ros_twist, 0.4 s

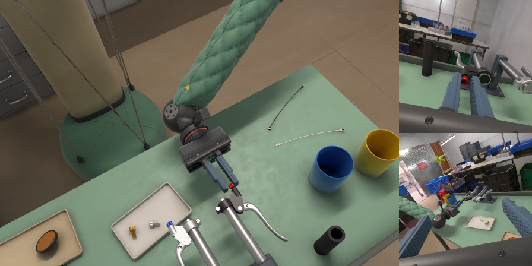R 521 -294 326, 72 69 -7, 68 -72 -18, 110. L 823 163 110, 100 0 0, 0 -100 0, 15. Camera 1054 3 777, -48 22 -85, 51 86 -6

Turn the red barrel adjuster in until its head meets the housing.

right_twist: {linear: {x: -0.005, y: -0.005, z: 0.001}, angular: {x: 0.00, y: 0.00, z: 0.00}}
right_gripper: {position: 0.110}
left_twist: {linear: {x: 0.000, y: 0.012, z: -0.014}, angular: {x: 0.00, y: 0.00, z: 0.00}}
left_gripper: {position: 0.015}
